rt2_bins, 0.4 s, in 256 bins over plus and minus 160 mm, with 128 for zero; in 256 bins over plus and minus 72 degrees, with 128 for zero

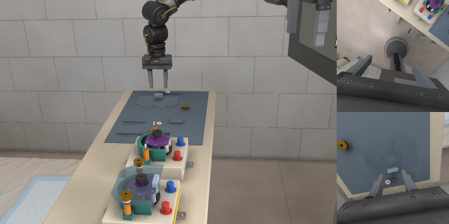R 486 -545 56, 0 0 -100, 95 -32 0, 46. L 255 142 403, 0 0 -100, 0 -100 0, 110. Base. Camera 684 932 623, -14 -90 -42, -98 18 -4

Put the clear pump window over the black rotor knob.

0 128 128 111 128 128 128 148 128 128 128 128 128 128 0 128 128 128
